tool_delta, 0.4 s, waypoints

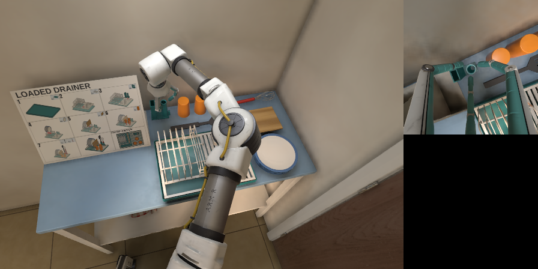R -128 796 670, -2 94 35, 74 25 -62, 41, tips 0 -27 199, 23 14 199, -23 13 200. Base. Camera 899, 4 84 54, 100 -5 0

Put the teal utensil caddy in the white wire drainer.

R494506524500500500500i500500500m500500500 B500500500
